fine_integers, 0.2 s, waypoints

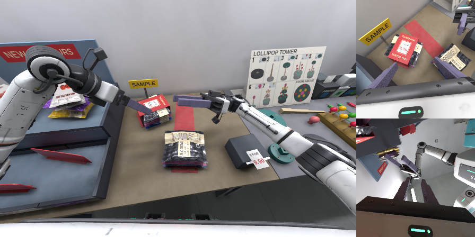R 462 4 1012, -26 92 28, -85 -36 39, 40. L 497 177 949, 40 -39 -83, -55 -83 12, 128. Base. Camera 148 1 1280, 65 1 -76, 1 -100 0
46247,358,101184,-10200,11752,18878,3988,49741,17661,94915,26624,-7432,7427,12800,0,0,0

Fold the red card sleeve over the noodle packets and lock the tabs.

51668,-2303,101296,-7726,11967,18367,3988,50920,13002,92927,27811,-6053,5666,12500,-1,1,1
